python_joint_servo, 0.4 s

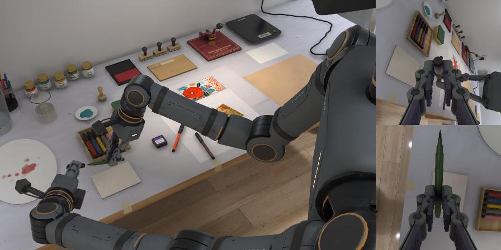R joints 26 3 85 14 -88 -53, 632 -195 159, 40 19 -90, 77 -60 21, 9. L joints 45 -11 39 63 -64 -17, 682 -93 205, 29 -89 -34, -24 -41 88, 11. Torso joints 757. Camera 182 518 975, 23 -72 -66, -96 -27 -5
right.servo_j([0.456, 0.060, 1.491, 0.253, -1.530, -0.925])
right.gripper.move(0.009)
left.servo_j([0.787, -0.186, 0.685, 1.096, -1.111, -0.296])
left.gripper.move(0.011)
torso.move(0.757)

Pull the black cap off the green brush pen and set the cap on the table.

right.gripper.move(0.000)
left.servo_j([0.806, -0.173, 0.670, 1.108, -1.120, -0.296])
left.gripper.move(0.000)
